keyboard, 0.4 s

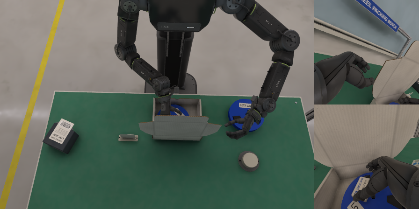R 85 1111 410, 65 68 -34, -45 -2 -89, 75, tips 13 -6 104, 18 83 106, 4 82 105, -10 82 102, -23 76 91. L 302 997 328, -94 34 -5, 1 18 98, 24, tips 13 -21 104, 18 -58 105, 3 -58 105, -10 -58 102, -23 -60 92. Base. Camera 1194, -1 91 41, 100 1 0

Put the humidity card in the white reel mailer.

R> a80 r30 w21 k11 q5 x37 thumb 0 16 0 index 0 -13 0 middle 0 -14 0 ring 0 -14 0 little -1 -10 -1
